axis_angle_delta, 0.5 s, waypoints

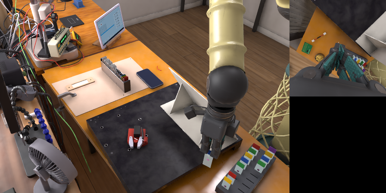R 735 -49 220, -1 0 -100, -95 -30 0, 0. Base. Camera 1157 195 824, -46 -59 -67, -78 62 -1

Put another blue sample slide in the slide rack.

position: -0.7 -20.3 0.5; rotation: -0.01 -0.01 1.00 26.9; gripper: 0.0
base: 0.0 0.0 0.0
